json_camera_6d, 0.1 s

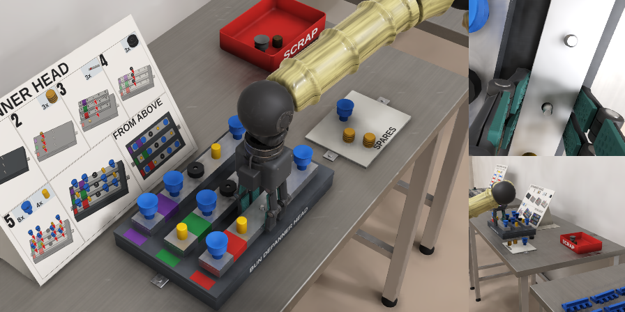R 48 92 1267, 0 71 70, 80 42 -43, 44. Base. Camera 1871, 0 -71 -70
{"arm": {"position": [0.048, 0.092, 1.267], "rotation": [0.599, -0.564, 0.569, 0.801, 0.420, -0.428], "gripper": 0.044}, "base": [0.000, 0.000, 0.000]}

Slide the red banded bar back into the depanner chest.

{"arm": {"position": [0.048, 0.095, 1.270], "rotation": [0.599, -0.564, 0.569, 0.801, 0.419, -0.428], "gripper": 0.031}, "base": [0.000, 0.000, 0.000]}
